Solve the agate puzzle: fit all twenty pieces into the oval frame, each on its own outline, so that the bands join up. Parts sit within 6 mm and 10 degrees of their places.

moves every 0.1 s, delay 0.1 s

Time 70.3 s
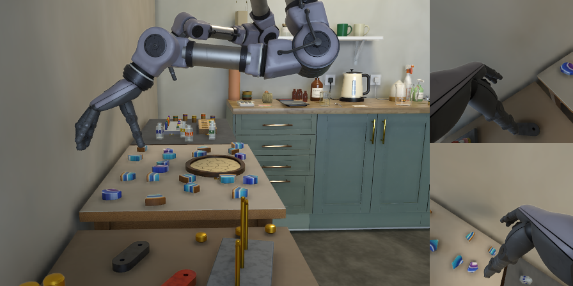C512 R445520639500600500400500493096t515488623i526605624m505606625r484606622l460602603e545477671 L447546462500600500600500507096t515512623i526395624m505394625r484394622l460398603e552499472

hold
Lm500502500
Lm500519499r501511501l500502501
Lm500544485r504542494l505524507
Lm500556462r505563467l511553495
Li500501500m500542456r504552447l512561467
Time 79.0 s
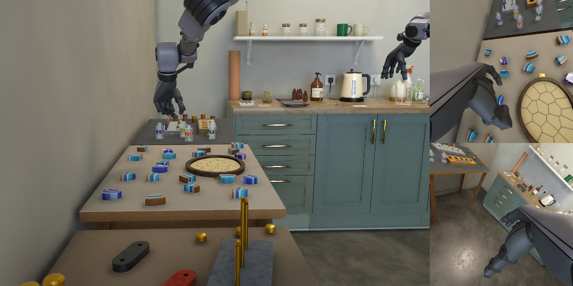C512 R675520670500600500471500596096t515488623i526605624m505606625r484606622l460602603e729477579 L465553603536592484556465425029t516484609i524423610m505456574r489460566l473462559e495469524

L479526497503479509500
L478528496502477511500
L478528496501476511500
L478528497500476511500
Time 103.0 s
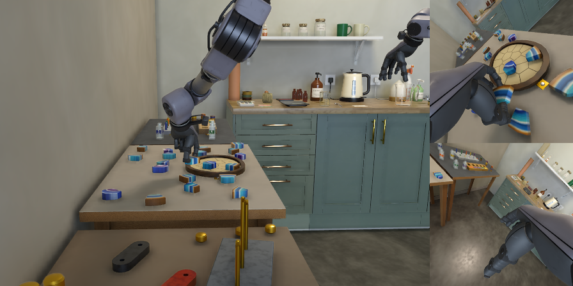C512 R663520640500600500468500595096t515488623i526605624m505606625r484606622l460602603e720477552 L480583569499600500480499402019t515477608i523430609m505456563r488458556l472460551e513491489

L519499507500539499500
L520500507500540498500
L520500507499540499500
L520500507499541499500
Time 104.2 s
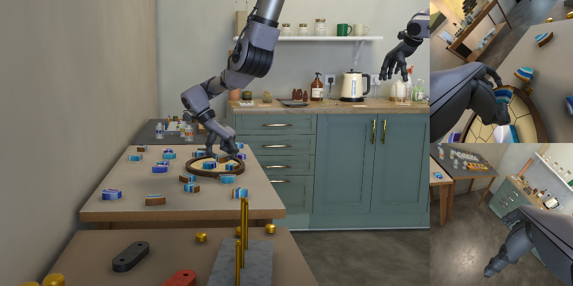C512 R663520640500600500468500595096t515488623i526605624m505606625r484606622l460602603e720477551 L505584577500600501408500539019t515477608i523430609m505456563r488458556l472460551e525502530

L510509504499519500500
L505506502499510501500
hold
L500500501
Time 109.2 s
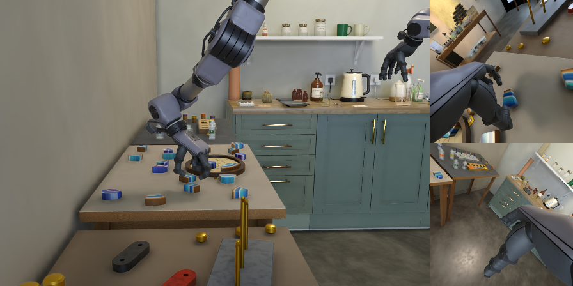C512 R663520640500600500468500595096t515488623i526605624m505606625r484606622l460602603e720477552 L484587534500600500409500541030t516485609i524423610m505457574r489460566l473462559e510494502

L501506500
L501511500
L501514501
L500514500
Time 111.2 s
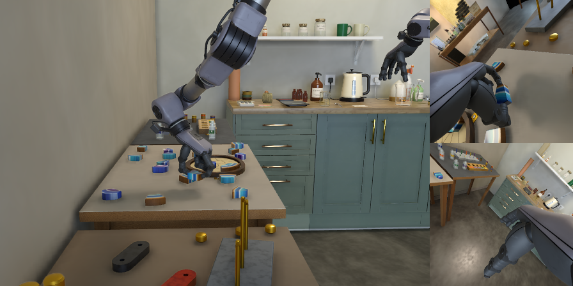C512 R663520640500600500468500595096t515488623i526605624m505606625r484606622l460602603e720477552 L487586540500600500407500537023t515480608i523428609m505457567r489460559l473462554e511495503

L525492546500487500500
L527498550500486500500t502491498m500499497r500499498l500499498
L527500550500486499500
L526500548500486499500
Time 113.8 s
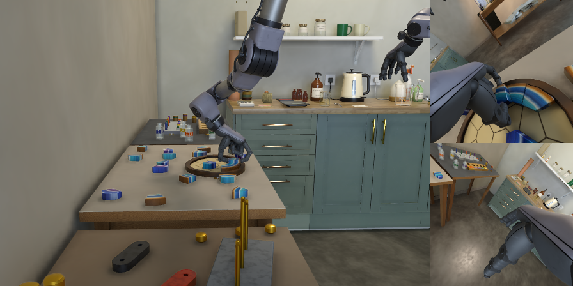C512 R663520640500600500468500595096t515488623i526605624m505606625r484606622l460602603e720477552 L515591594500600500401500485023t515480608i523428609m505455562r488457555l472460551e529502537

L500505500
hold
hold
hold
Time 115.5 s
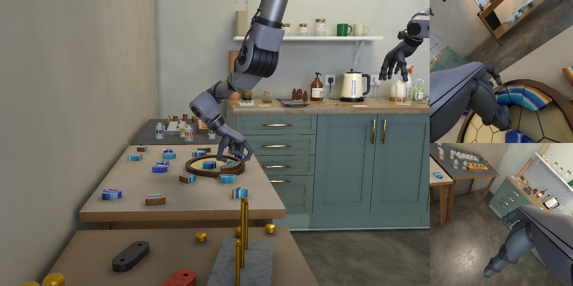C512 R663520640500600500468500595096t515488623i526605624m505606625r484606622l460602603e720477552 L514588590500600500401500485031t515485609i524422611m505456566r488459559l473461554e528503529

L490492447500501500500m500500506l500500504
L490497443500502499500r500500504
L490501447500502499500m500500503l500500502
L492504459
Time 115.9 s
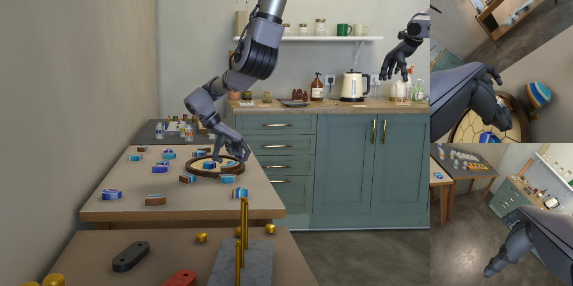C512 R663520640500600500468500595096t515488623i526605624m505606625r484606622l460602603e720477552 L511585571500600500401500486032t515486610i524421612m505456573r489460565l473462558e525502511

L495505473
L498503488
hold
hold
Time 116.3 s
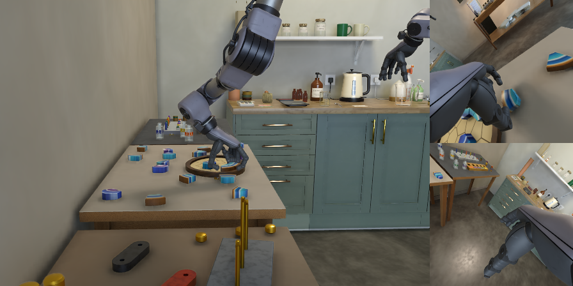C512 R663520640500600500468500595096t515488623i526605624m505606625r484606622l460602603e720477552 L509587558500600500401500487032t515486611i524421612m505456574r489460566l473463559e521499500

hold
L501505500
L501511500500501500500
L500514500
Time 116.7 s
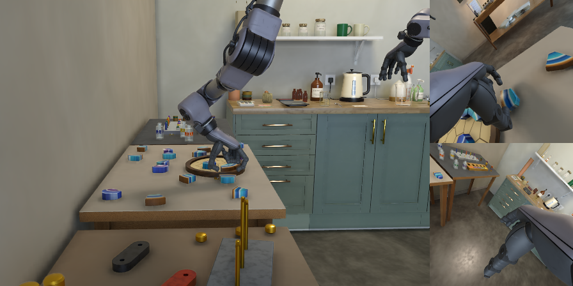C512 R663520640500600500468500595096t515488623i526605624m505606625r484606622l460602603e720477552 L509588558500600500401500487032t515486611i524421612m505456574r489460566l473463559e522499501

L500515500
L500512500
L500508500t501498498i500502498
L500504500t501495498i500505498
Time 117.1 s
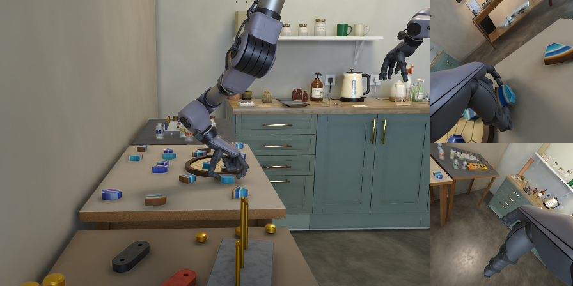C512 R663520640500600500468500595096t515488623i526605624m505606625r484606622l460602603e720477552 L509594558500600500401500488032t515486610i524422611m505456574r489460566l473463559e523501506

L500502500
Lt500496499i500504499
Lt500499500i500502499
Lt500496500i500505499m500500498r500500498l500499498
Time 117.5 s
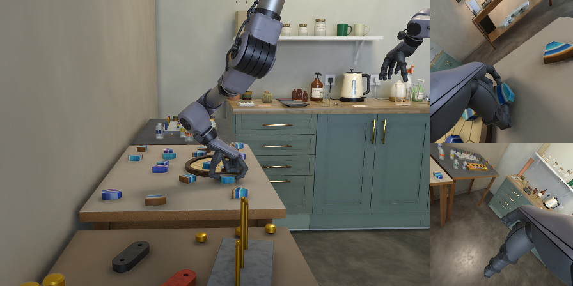C512 R663520640500600500468500595096t515488623i526605624m505606625r484606622l460602603e720477552 L509595558500600500401500488027t516483609i523425610m505456574r489460566l473463559e523501507

Lt500493499i499508497m500500497r500500497l500500497
Lm500500497
L500498500t501490498i499509498m500500497r500500497l500500498
L500493500i499509498m500500497r500500497l500500498
L500487501500499500500m500500497l500500498
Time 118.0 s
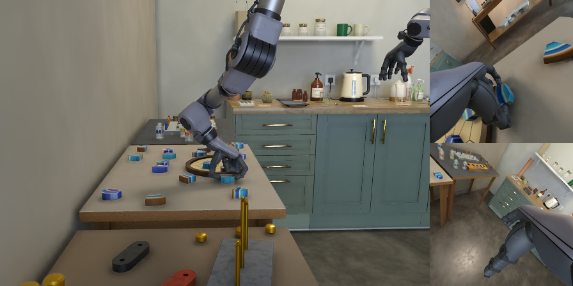C512 R663520640500600500468500595096t515488623i526605624m505606625r484606622l460602603e720477552 L509595558500600500401500488027t515483609i523426609m505456570r489460563l473463556e523501506

L498481502500494500500m500500497r500500497l500500498
L495478504500487500500
L493480507500477500500m500500497r500499497l500499498
L491485510500469500500
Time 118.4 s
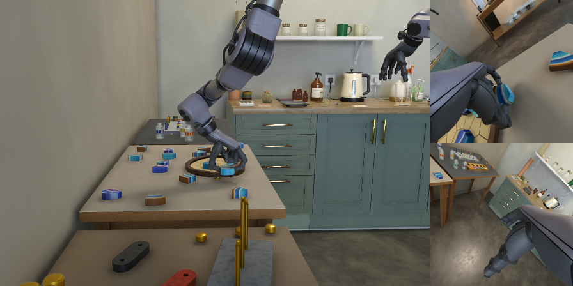C512 R663520640500600500468500595096t515488623i526605624m505606625r484606622l460602603e720477552 L508587559500600500402500478026t515482609i523426610m505456567r489460559l473462554e521498499

L490492511500464500500
L489497512501462500500m500499498r500499498l500499498
L489499513501461500500
L489500512501461500500
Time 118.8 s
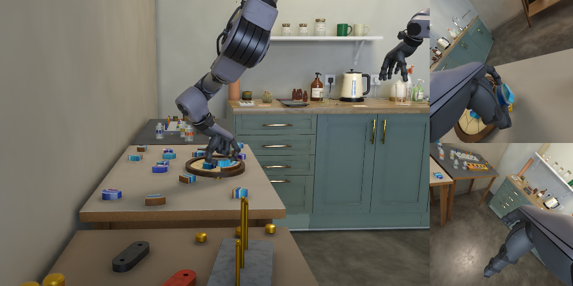C512 R663520640500600500468500595096t515488623i526605624m505606625r484606622l460602603e720477552 L504583564500600499426500433026t515482609i523426610m505456564r488459557l473461552e518494490

L489501513501461500500
L489501512500461501500
L489500513500461501500
L489500513501461501500
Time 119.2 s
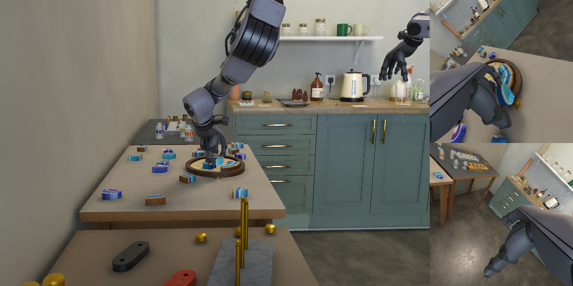C512 R663520640500600500468500595096t515488623i526605624m505606625r484606622l460602603e720477552 L499583569501600499475500403027t515482609i523426610m505455563r488458556l472461551e524494485

L488501513500461501500
L489501513500462501500
L489501513500462502500
L490502512500462501500
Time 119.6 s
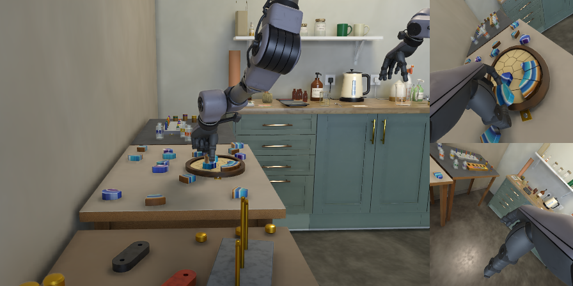C512 R663520640500600500468500595096t515488623i526605624m505606625r484606622l460602603e720477552 L493583574501600500533499406027t515482609i523426610m505455563r488458556l472461551e536499489

L491504512500464501500
L491506512500467502500
L494508509500475501500
L496509506499484501500
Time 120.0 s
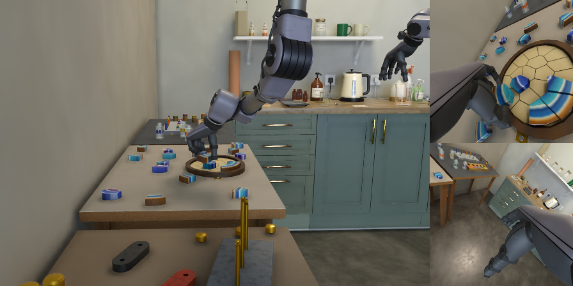C512 R663520640500600500468500595096t515488623i526605624m505606625r484606622l460602603e720477552 L489585579501600501576500435027t515482609i523426610m505455563r488458556l472461551e544503499

L498506502499493501500
hold
Lt503490498r500499500l500499500
hold
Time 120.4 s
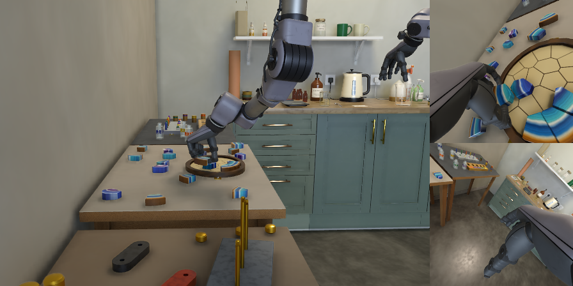C512 R663520640500600500468500595096t515488623i526605624m505606625r484606622l460602603e720477552 L488587581500600500585500447027t515482609i523426610m505455563r488458556l472461551e545504504

hold
L500501500500499500500
L501503500
L501504501
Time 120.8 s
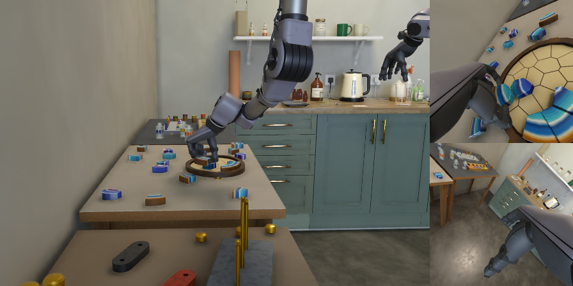C512 R663520640500600500468500595096t515488623i526605624m505606625r484606622l460602603e720477552 L488587581500600500585500448027t516483609i523426610m505455563r488457556l472460551e545504504

L500505500
L499505500
L499505500
L500505500
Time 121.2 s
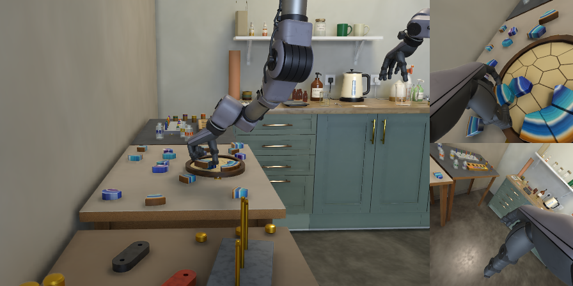C512 R663520640500600500468500595096t515488623i526605624m505606625r484606622l460602603e720477552 L488589581500600500585500448027t516483609i523426610m505455563r488457556l472460551e545505505

L500505500
L500505500
L500505500
hold
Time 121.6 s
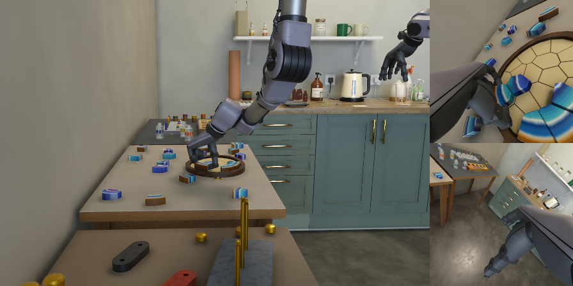C512 R663520640500600500468500595096t515488623i526605624m505606625r484606622l460602603e720477552 L488592581500600500585500448027t516483609i523426610m505455563r488457556l472460551e545505506

hold
hold
L500501500t501495499i500505499
Lt500501500i500501500
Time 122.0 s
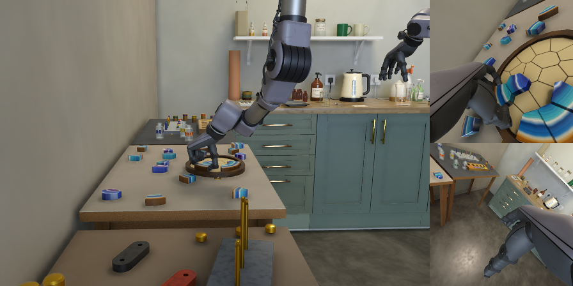C512 R663520640500600500468500595096t515488623i526605624m505606625r484606622l460602603e720477552 L488593581500600500585500448027t516483609i523426610m505455563r488457556l472460551e545505506

Li500499500
Lt500501500
Lt500501500i500499500
Li500499500
L500499500t500502500i500497500
L500498500i500498500
L500495500m500501502r500501502l500501502
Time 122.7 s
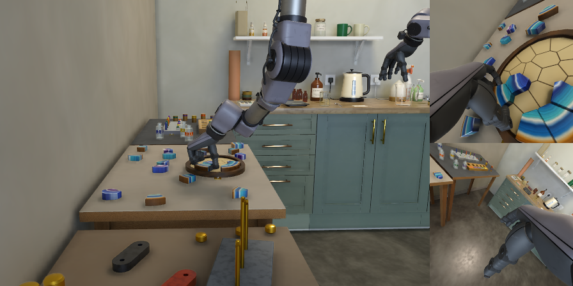C512 R663520640500600500468500595096t515488623i526605624m505606625r484606622l460602603e720477552 L488593581500600500585500448031t516485609i524424610m505455563r488457556l472460551e545505507

L499491499t500498499i500502499m500502511r500503510l501503509
L496488494500505500500t500497500i500502500
L492486488500510500500t500495499i500504499m500500506r500501506l500501505
L486487479500517500500t500498500i500501500m500499503r500500503l500500502
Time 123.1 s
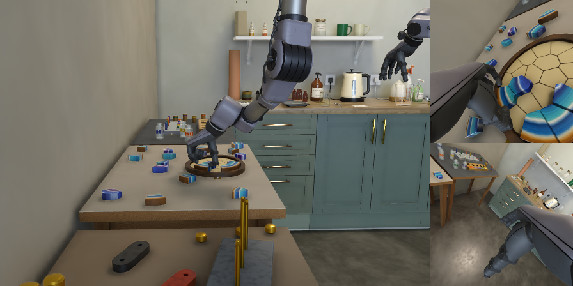C512 R663520640500600500468500595096t515488623i526605624m505606625r484606622l460602603e720477552 L488589580500600500584500445029t516485609i524424609m505457572r489460563l473463558e544504503

L482490472500523500500t500496499i500504499m500499500r500500501l500499500
L479495467500526500500t499500500i500499500m500500501
L478498466500526500500
L477500464500525500500t500501500
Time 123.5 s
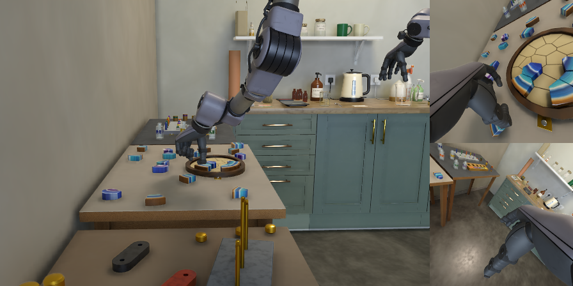C512 R663520640500600500468500595096t515488623i526605624m505606625r484606622l460602603e720477552 L479585566500600500558500419025t515481608i523426609m505456574r489460566l473462559e529496485

L477500464500523499500
L479500465500520499500
L480500466500517500500
L482501466500515500500
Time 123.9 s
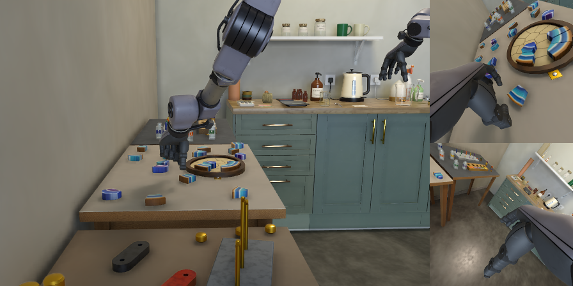C512 R663520640500600500468500595096t515488623i526605624m505606625r484606622l460602603e720477552 L471585553500600500532500405026t515482608i524425609m505456574r489460566l473462559e516487478

L483500465500512499500
L484500464499510499500
L486500459499507499500
L487501452
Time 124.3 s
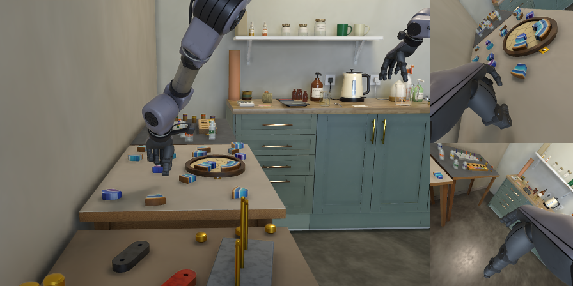C512 R663520640500600500468500595096t515488623i526605624m505606625r484606622l460602603e720477552 L463585537499600500513500401026t515482608i524425609m505456574r489460566l473462559e502475475

L489501449500499499500
L494501453501494500500
L499503460501492500500
L501505470500493499500
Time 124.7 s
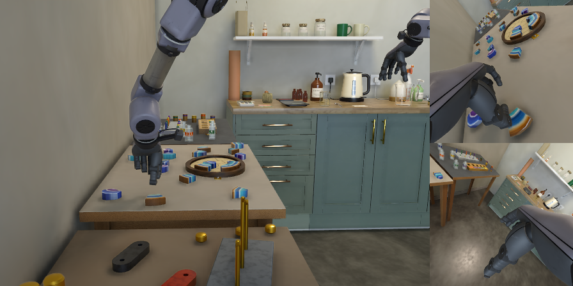C512 R663520640500600500468500595096t515488623i526605624m505606625r484606622l460602603e720477552 L459585516499600500515500401026t515482608i524425609m505456574r489460566l473462559e495467474

L502504484500496499500
hold
L501501498
hold
